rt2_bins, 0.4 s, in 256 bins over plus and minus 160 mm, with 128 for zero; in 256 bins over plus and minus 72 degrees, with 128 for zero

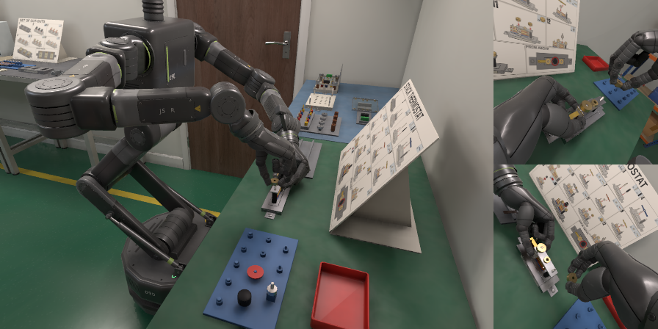R 512 -358 101, 5 -3 -100, 88 47 3, 12, tips 16 32 125, 24 60 125, 6 59 126, -10 41 60, -22 41 54. L 513 -266 34, -32 -82 -47, -93 36 0, 5, tips 16 -32 124, 16 -61 125, 7 -44 65, -10 -42 57, -21 -41 52. Base. Camera 628 -962 491, -25 83 -50, 95 30 1

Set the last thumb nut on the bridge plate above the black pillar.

0 127 145 117 127 127 131 255 128 128 128 128 128 128 128 128 128 128 128 128 128 128 128 128 128 128 128 128 128 255 128 128 128 128 128 128 128 128 128 128 128 128 128 128 128 128 128 128
